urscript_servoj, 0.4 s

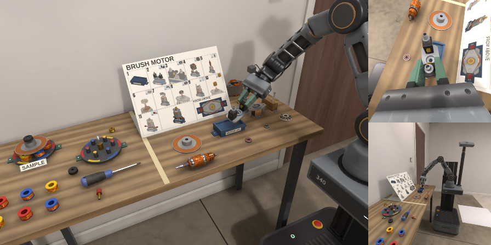R joints 85 27 110 59 66 31, 241 -402 119, 77 14 -62, 34 -91 22, 24. Torso joints 433. Base. Camera 777 345 634, -29 -78 -56, -92 39 -6
servoj([1.4850, 0.4736, 1.9242, 1.0228, 1.1459, 0.5463])
rq_move(191)
set_torso([0.433])
set_base([0.000, 0.000, 0.0000])

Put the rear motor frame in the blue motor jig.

servoj([1.5790, 0.5209, 1.9966, 1.1899, 1.1551, 0.6732])
rq_move(254)
set_base([0.000, 0.000, -0.0004])
